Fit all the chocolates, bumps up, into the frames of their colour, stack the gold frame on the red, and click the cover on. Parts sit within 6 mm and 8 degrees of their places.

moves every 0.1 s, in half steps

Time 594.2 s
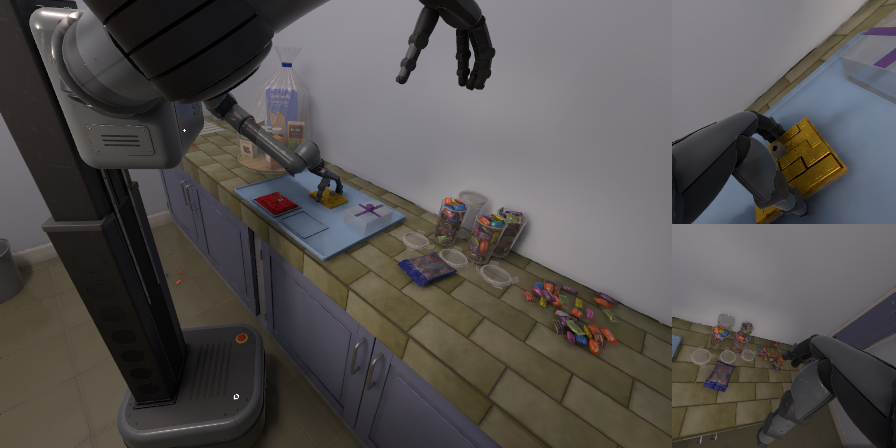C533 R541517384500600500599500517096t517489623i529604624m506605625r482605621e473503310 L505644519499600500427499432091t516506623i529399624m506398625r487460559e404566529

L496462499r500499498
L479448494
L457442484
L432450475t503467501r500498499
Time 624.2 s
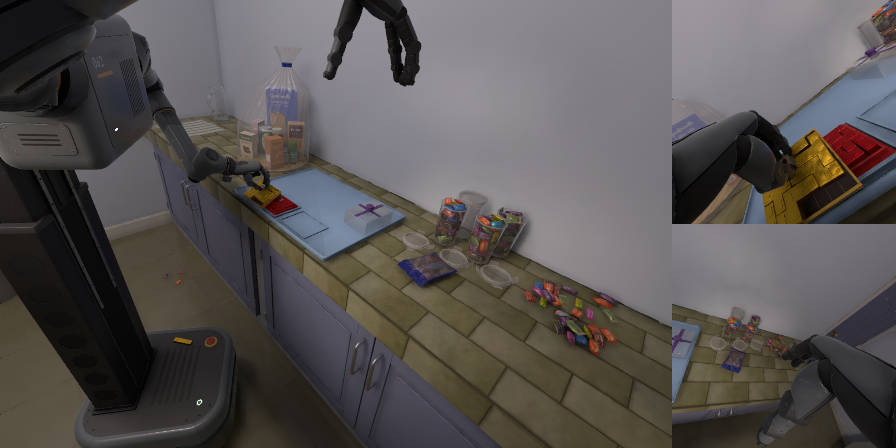C533 R512517379500600500599500517096t517489623i529604624m506605625r482605621e444504305 L441632509536589528434545441011t516465623i525437624m506437624r487459558e345554525

hold
Lr500499499
hold
L498498499
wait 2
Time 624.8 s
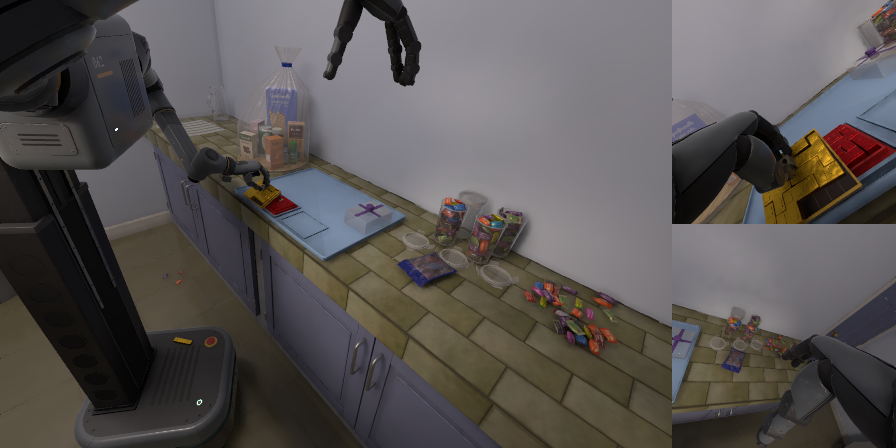C533 R512517379500600500599500517096t517489623i529604624m506605625r482605621e444504305 L441632508536589528434545441011t516465623i525437624m506437624r486458557e345554525

L500496500
L500494500
L500494500
L502492501
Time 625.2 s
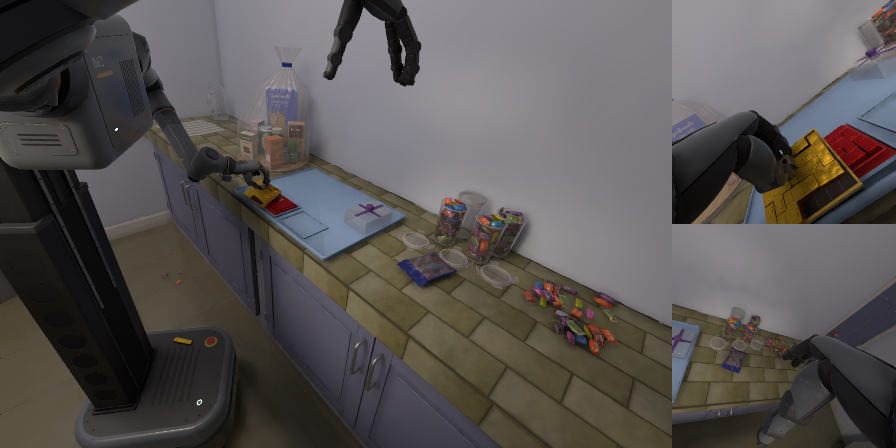C533 R512517379500600500599500517096t517489623i529604624m506605625r482605621e444504305 L441631509536589528434545441011t516465623i525437624m506438624r486458557e345553525

L502490501
L501490503
L499492502
L500494500
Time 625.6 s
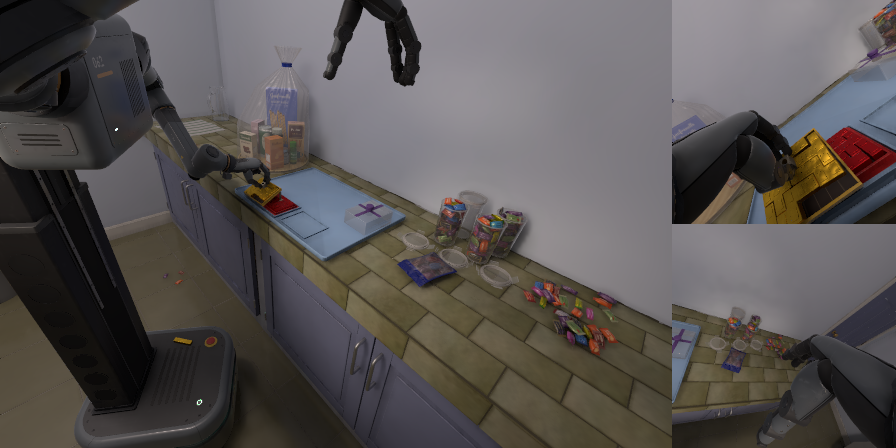C533 R512517379500600500599500517096t517489623i529604624m506605625r482605621e444504305 L442629509536589528434545441011t516465623i525437624m506438624r486458557e345552525

hold
L500496500
hold
hold
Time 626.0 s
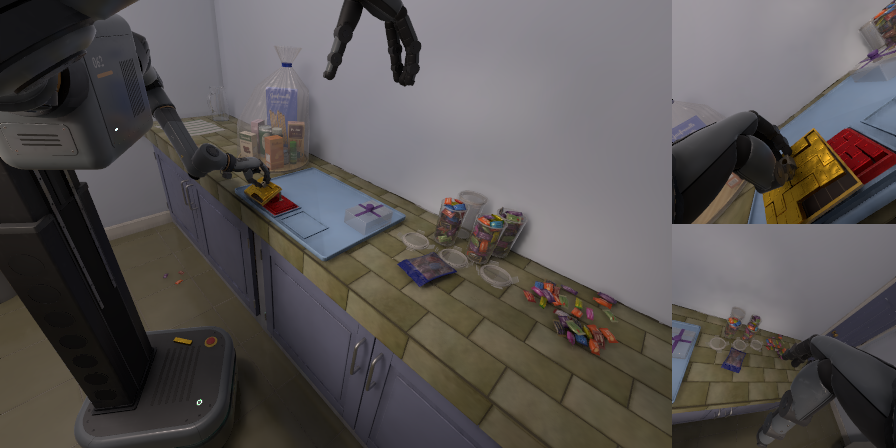C533 R512517379500600500599500517096t517489623i529604624m506605625r482605621e444504305 L442629509536589528434545441011t516465623i525437624m506438624r486458557e345552526

L497498501
L494498504
L493498508
L490498511e502484507
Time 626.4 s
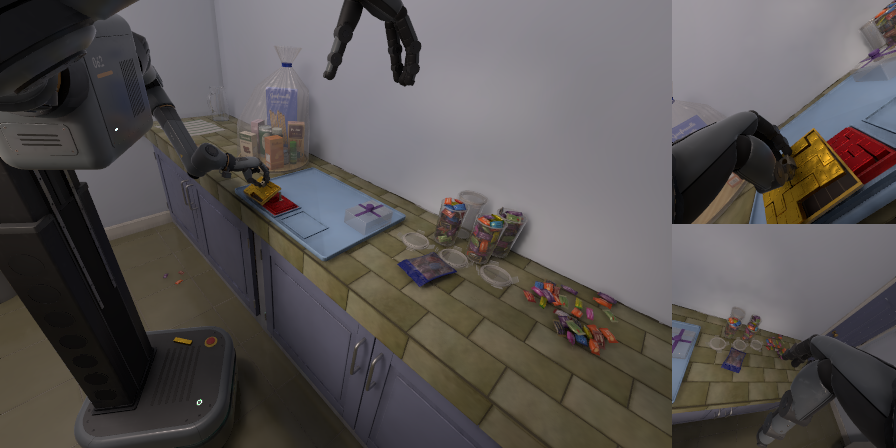C533 R512517379500600500599500517096t517489623i529604624m506605625r482605621e444504305 L441629510536589527434545441011t516465623i525437624m506438624r486458557e344550526

L486496514e501478509
L486496514499498502500e499478508
L491496514499500504500
L493498514499500504500
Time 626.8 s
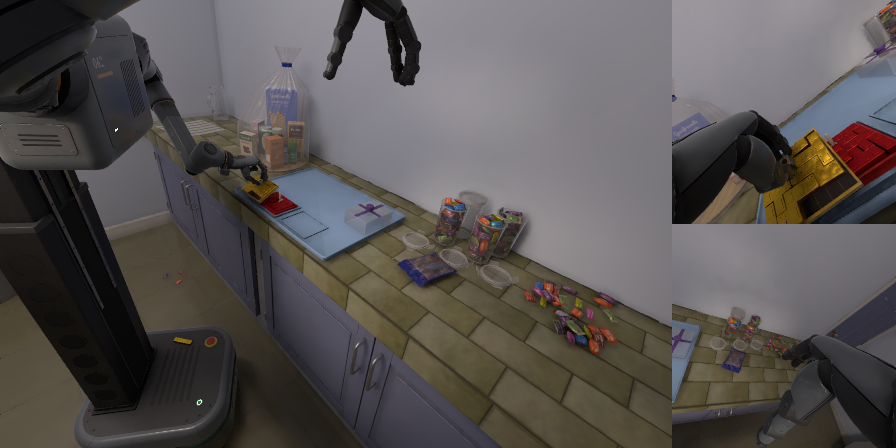C533 R512517379500600500599500517096t517489623i529604624m506605625r482605621e444504305 L438628513535590527433544440011t516465623i525437624m506438624r486458557e344546528

L497498514496500505500
L502500513495500509500
L505500515494500511500
L510500514493500512500
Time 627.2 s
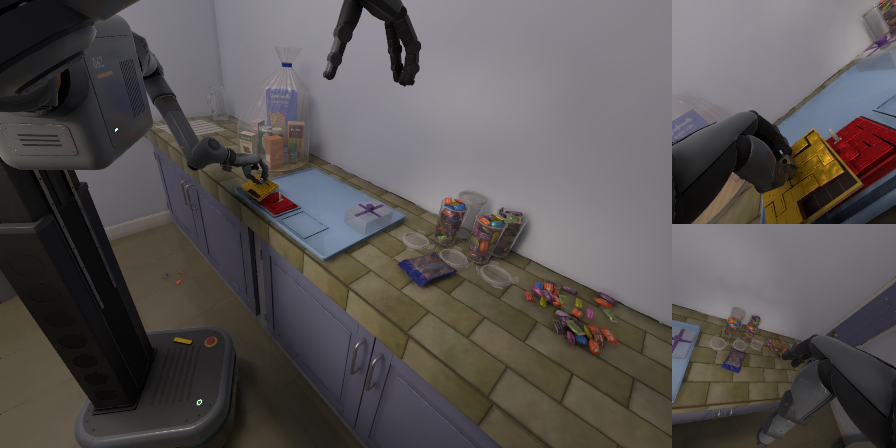C533 R512517379500600500599500517096t517489623i529604624m506605625r482605621e444504305 L438629516530592524431538439011t516465623i525437624m506438624r486458557e346542529

L512500513493500512500
L513500511493500512500
L511500510493500514500
L512498513493500514500
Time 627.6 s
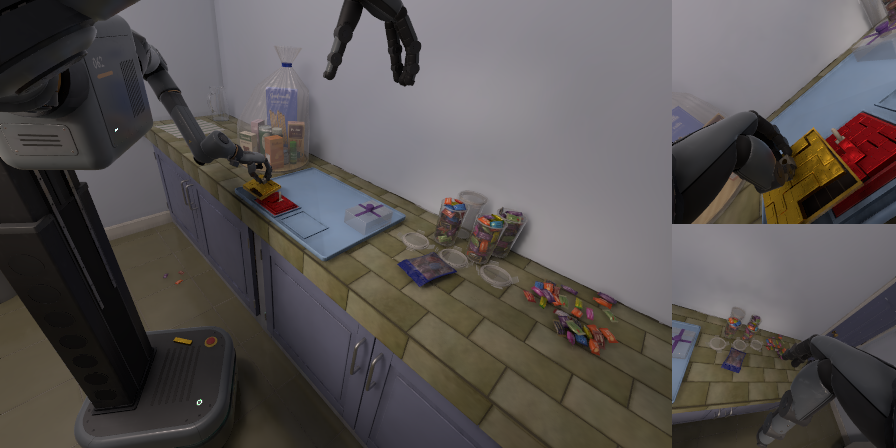C533 R512517379500600500599500517096t517489623i529604624m506605625r482605621e444504305 L441629519520596518427527437011t516465623i525437624m506438624r486458557e349539531

L512500513493502512500
L512500513493500512500
L512500513491500514500t504479492r500499500
L514500514491500512500
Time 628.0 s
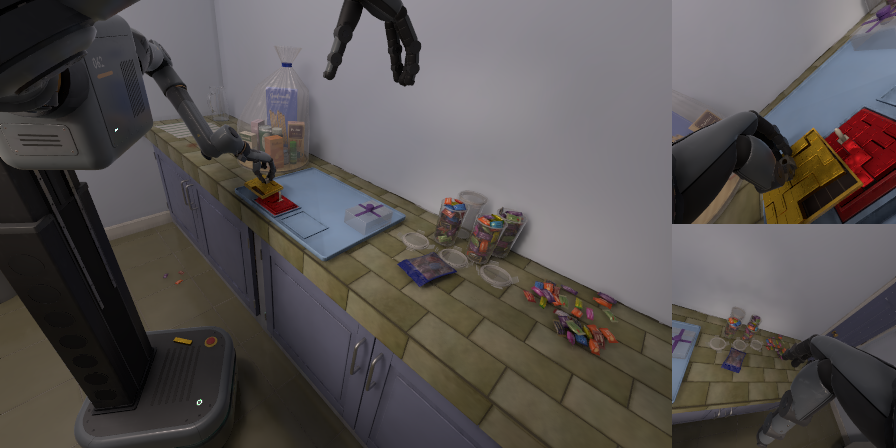C533 R512517379500600500599500517096t517489623i529604624m506605625r482605621e444504305 L443630521512598513425517436011t516465623i525437624m506438624r486458557e352536533

L516500514494500511500
L518500515497500509500
L522500516497500508500
L525500518496500505500
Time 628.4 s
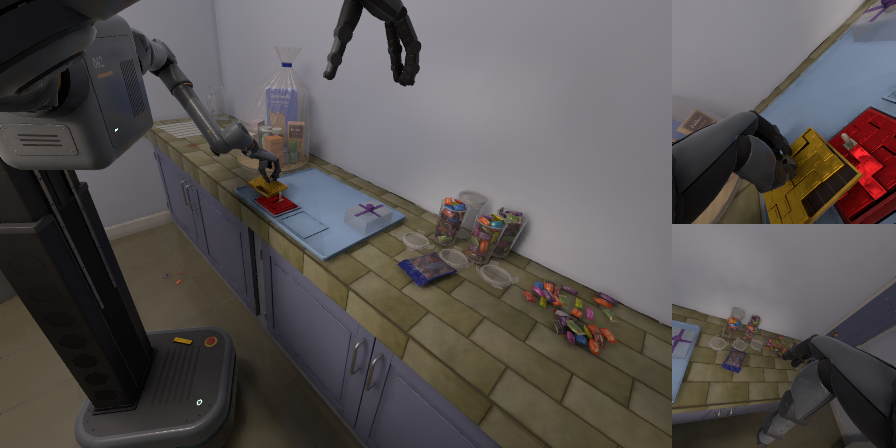C533 R512517379500600500599500517096t517489623i529604624m506605625r482605621e444504305 L447631525503600508424508436011t518465623i525437624m506439624r486457557e356536534

L531500520
L533500521t501478491m500510495
L532500522e521510501
L532498522
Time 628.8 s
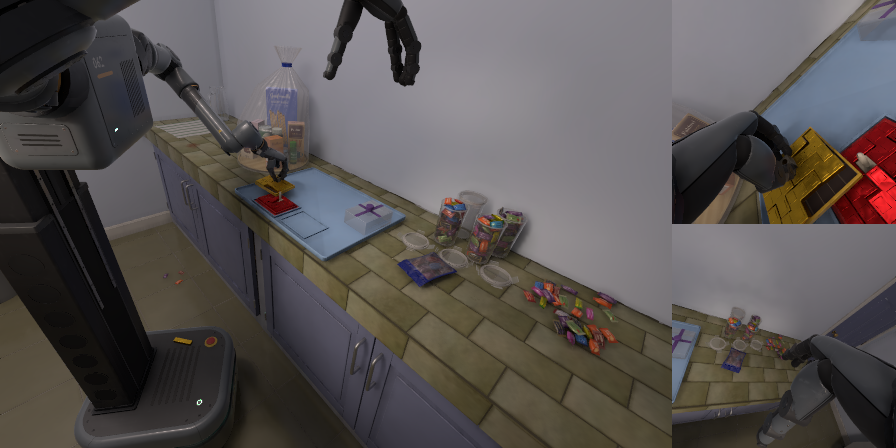C533 R512517379500600500599500517096t517489623i529604624m506605625r482605621e444504305 L453631528502600507424506436011t518465623i525437624m506439624r486457557e360538534

L535498521
L535500521
L536500519
L534502517
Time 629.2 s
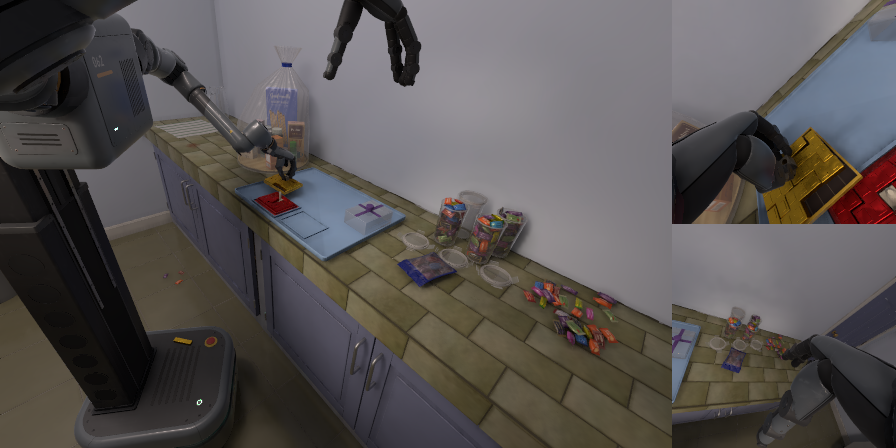C533 R512517379500600500599500517096t517489623i529604624m506605625r482605621e444503305 L462632534502600507423506436011t517465623i525437624m506439624r486457557e364542534

L533504514
L535504510
L533506508
L534508506
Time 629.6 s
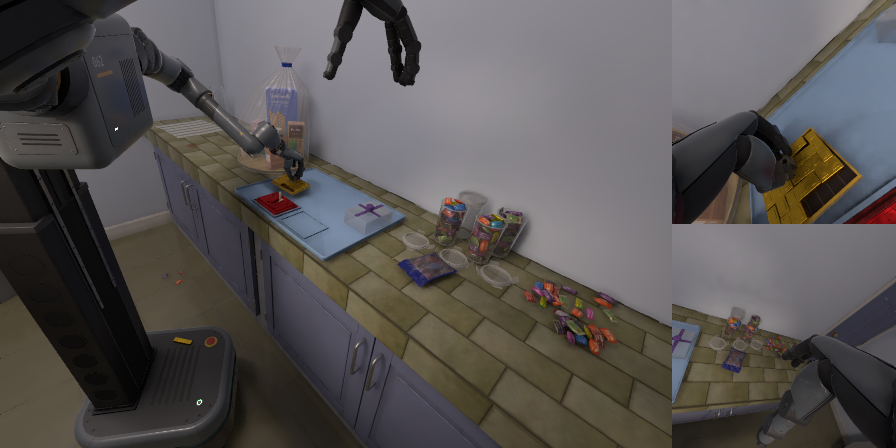C533 R512517379500600500599500517096t517489623i529604624m506605625r482605621e444503305 L468633536502600507424506436011t517465623i525437624m506439624r486457557e368547533

L534508506
L532508505
L526506503
L523504502
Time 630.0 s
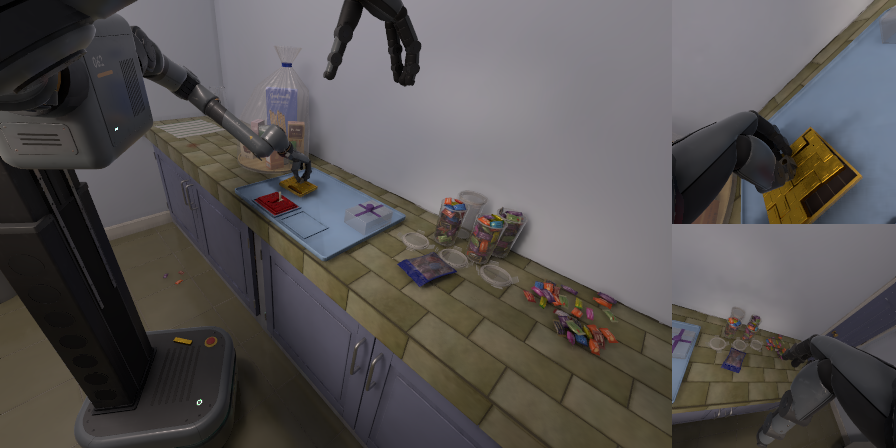C533 R512517379500600500599500517096t517489623i529604624m506605625r482605621e444503305 L476635538502600507423506436011t517465623i525437624m506439624r486457557e374552531

L518502502
L512502502
L506500502
hold
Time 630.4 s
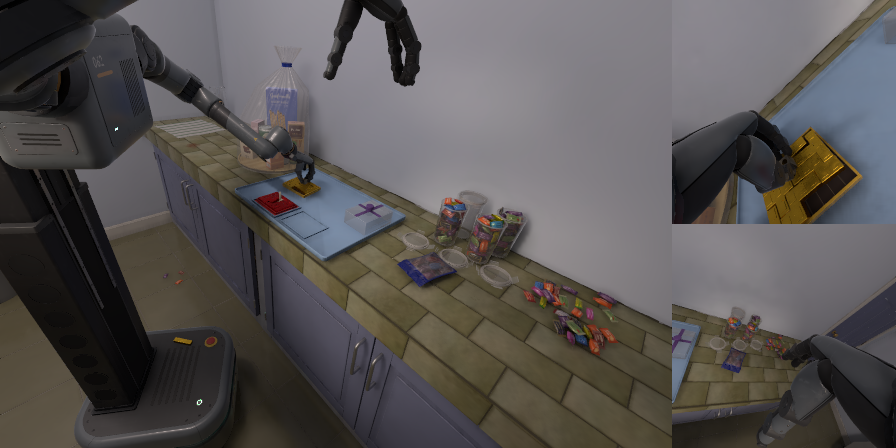C533 R512517379500600500599500517096t517489623i529604624m506605625r482605621e444503305 L479636538502600507424506436011t517465623i525437624m506439624r486457557e376554530

L501498498
hold
hold
hold
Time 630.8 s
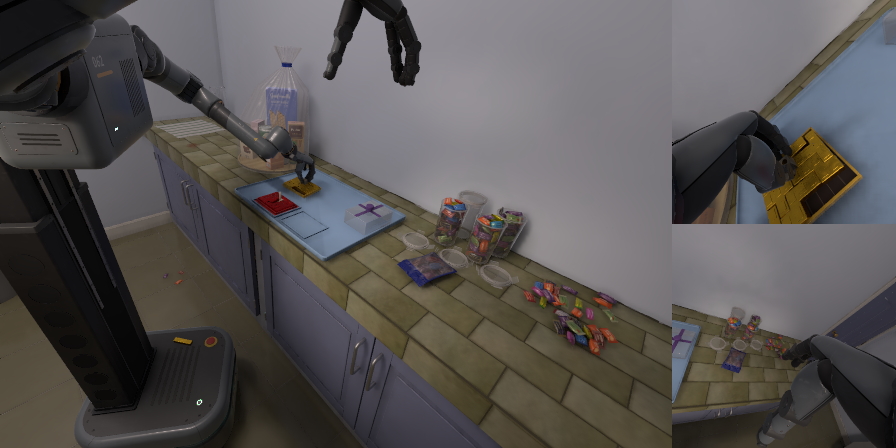C533 R512517379500600500599500517096t517489623i529604624m506605625r482605621e444503305 L480636538502600507424506436011t517465623i525437624m506439624r486457557e376554530

L500500500
L500504500499500502500
L500506500499500504500t501478491
L500506500499500504500
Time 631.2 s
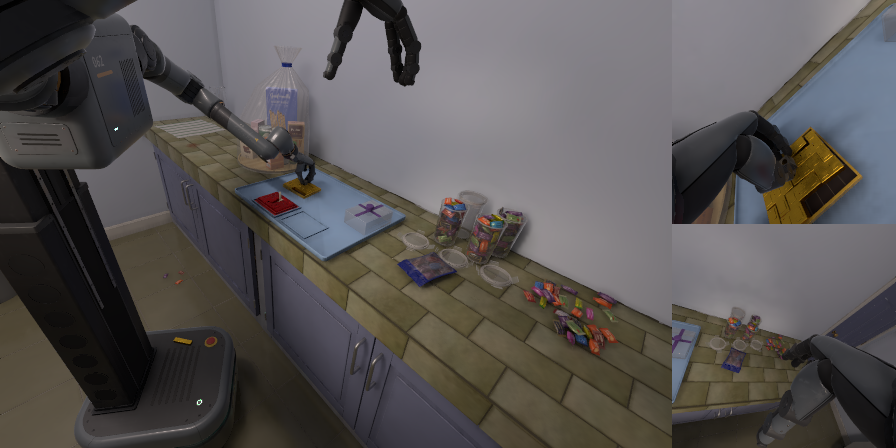C533 R512517379500600500599500517096t517489623i529604624m506605625r482605621e444503305 L480638538501600506423505436011t517465623i525437624m506438624r486457557e377555530

L499506502499500504500
L499504502
L500502500497500501500
L500502500
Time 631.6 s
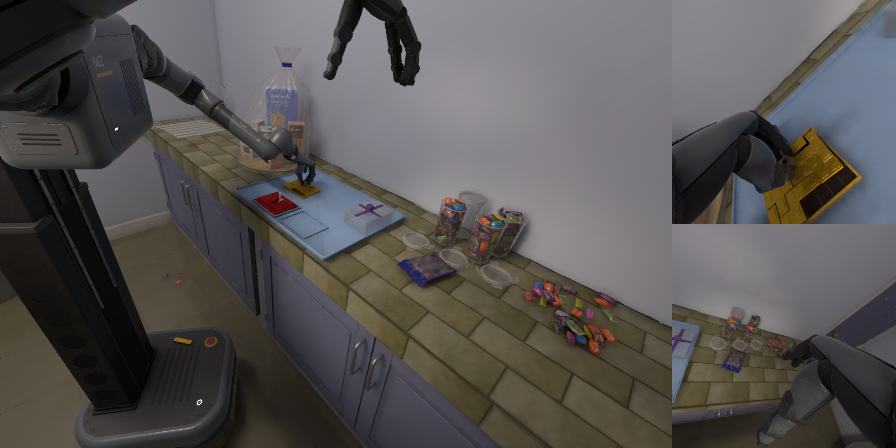C533 R512517379500600500599500517096t517489623i529604624m506605625r482605621e444503305 L480639538499600505423503436011t516465623i525437624m506438624r486457557e378555529

L500502500
hold
L499500497
hold
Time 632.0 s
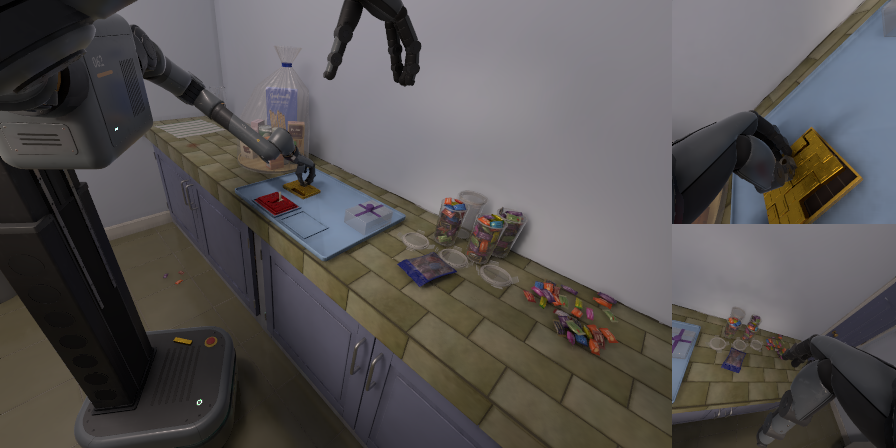C533 R512517379500600500599500517096t517489623i529604624m506605625r482605621e444503305 L480639538499600505423502436011t516465623i525437624m506438624r486457557e378556529

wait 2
L500500500t501489497i500506499m500506498
Lt500501500i500501500m500501500e503494503
Li500499500m500499500
Lt500501500i500498500m500498500
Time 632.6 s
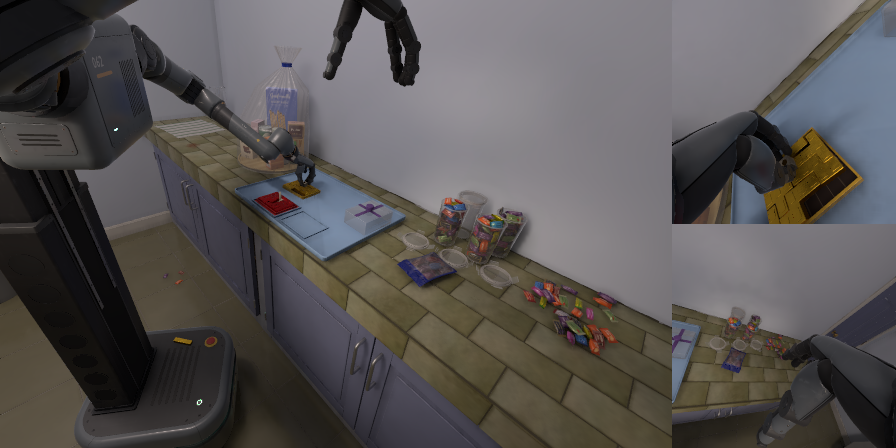C533 R512517379500600500599500517096t517489623i529604624m506605625r482605621e444504305 L480639538499600505423502436014t516467623i525436624m506437625r486457557e378555530

Lt500501500i500498500m500498500
Lt500502500i500497500m500497500
Lt500511500i501492500m500492500r500502504
Lt500512500i501491500m500491500r500502506
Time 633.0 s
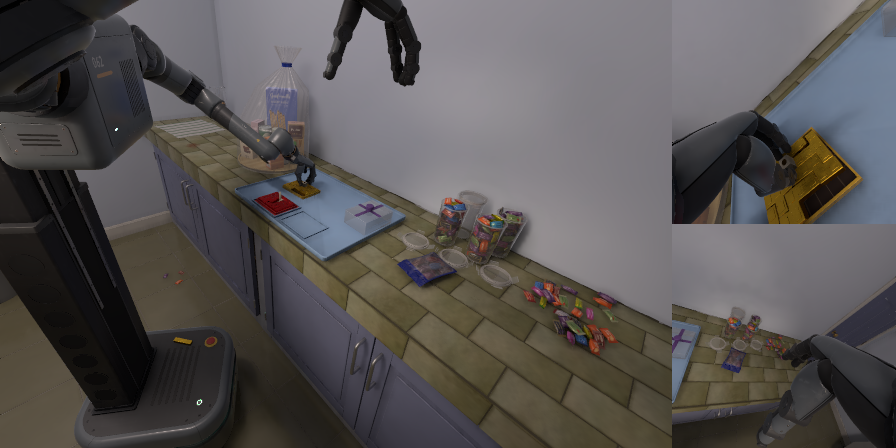C533 R512517379500600500599500517096t517489623i529604624m506605625r482605621e444504305 L480639538499600505423502436027t516474623i526429624m506431625r487458559e378555530

Li500495500r500502507
Lr500501505
Lr500501504
hold
L500498500t501506500i500495500m500495500
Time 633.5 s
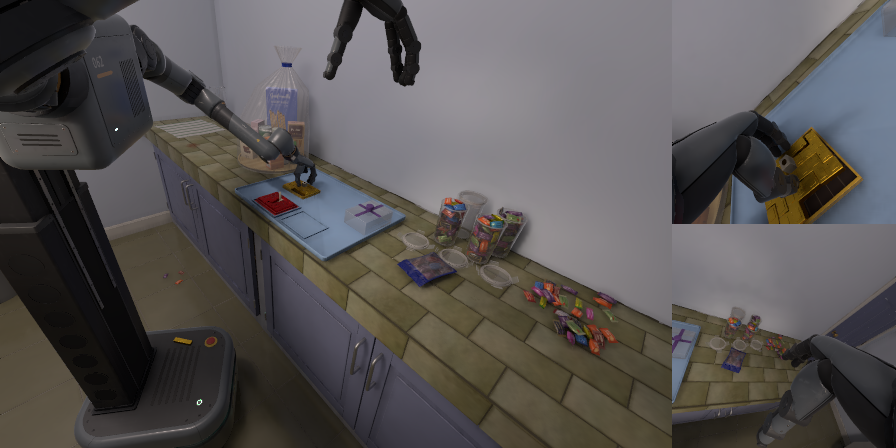C533 R512517379500600500599500517096t517489623i529604624m506605625r482605621e444504305 L480639538499600505423502436037t516480623i526426624m506426625r487460566e378555530

L500494500t501511500i501489500m500489500
L500492500t500516500i501485500m500485500
L500492500t500517500i502483500m500483500
L501494498t500516500i501484500m500484500
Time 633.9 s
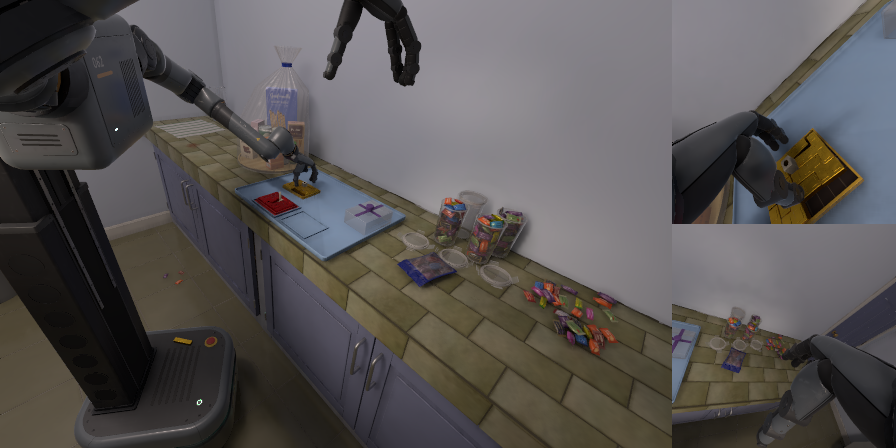C533 R512517379500600500599500517096t517489623i529604624m506605625r482605621e444504305 L480638538499600505423502436063t517493623i527413625m506413625r487460566e378554530

L504496495i501490500
L505500493500498500500
L508502490498496499500
L511500487498496499500
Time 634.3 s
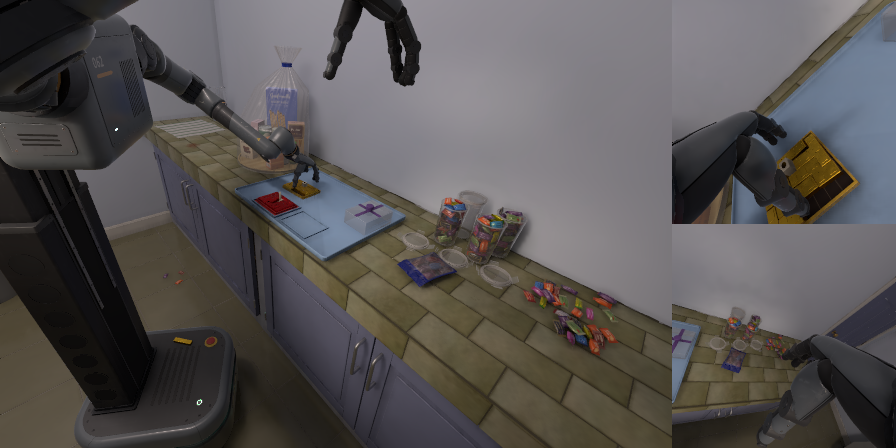C533 R512517379500600500599500517096t517489623i529604624m506605625r482605621e444504305 L481638537499600504424502435090t517506623i528400625m506400625r487460566e379555530

L512498485498496499500
L512500483498496499500
L515500482498496499500
L514500484496496499500
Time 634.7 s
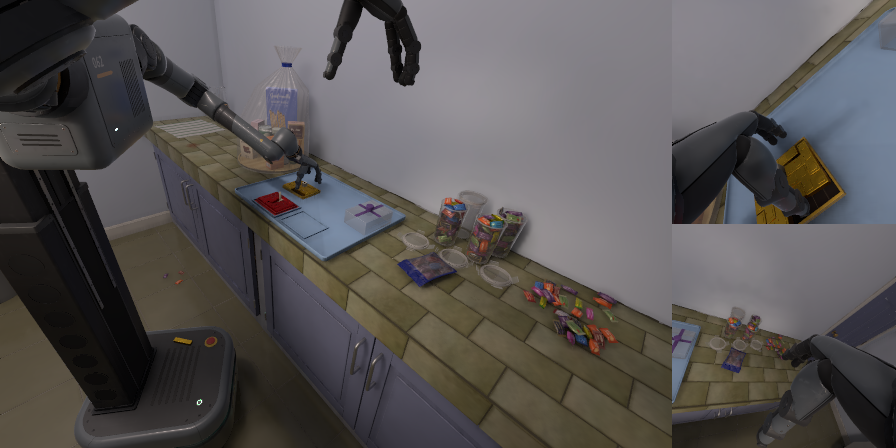C533 R512517379500600500599500517096t517489623i529604624m506605625r482605621e444504305 L483638534499600503426501433090t517506623i528400625m506400625r487460566e381557528

L512500485496494501500
L512500485
L511500487498496499500
L508502490
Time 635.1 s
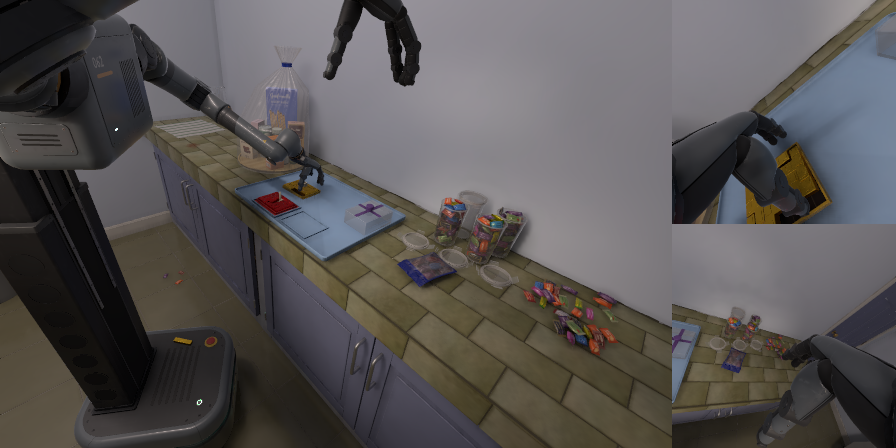C533 R512517379500600500599500517096t517489623i529604624m506605625r482605621e444504305 L486638530499600500429500430090t517506623i528400625m506400625r487460566e383559527

L505500493
L504500495500498500500
hold
hold
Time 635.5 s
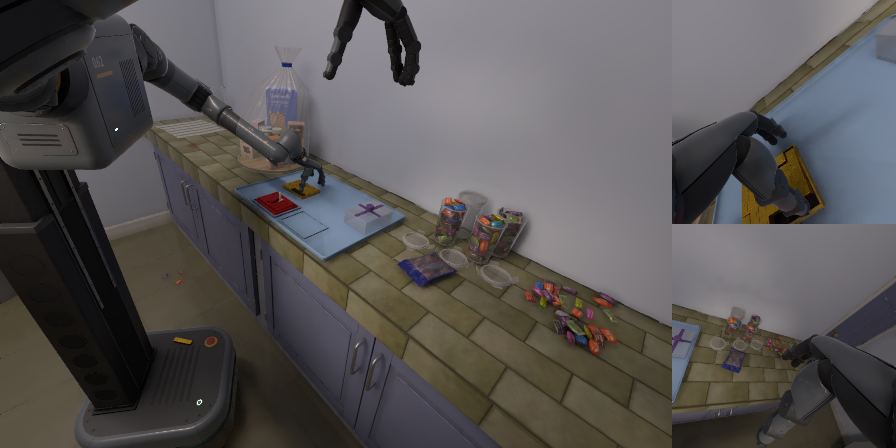C533 R512517379500600500599500517096t517489623i529604624m506605625r482605621e444504305 L487638529500600500430500429090t517506623i528400625m506400625r487460566e384560526

hold
L498506499
L498514499
L500516500
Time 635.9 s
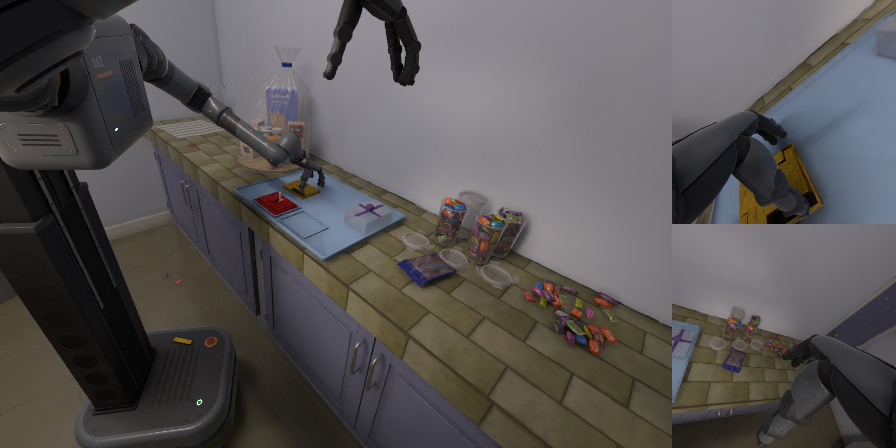C533 R512517379500600500599500517096t517489623i529604624m506605625r482605621e444504305 L487640529499600500430499429090t517506623i528400625m506400625r487460566e385561526

L502512501
L501508503
L503504503
L505502504
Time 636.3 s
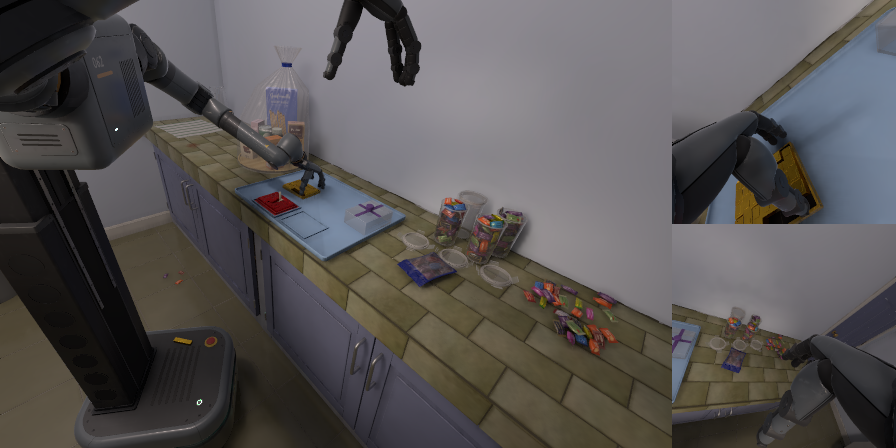C533 R512517379500600500599500517096t517489623i529604624m506605625r482605621e444504305 L488642529500600500430500429090t517506623i528400625m506400625r487460566e385562525

L505502504
L503500503
L503500503
L501498504
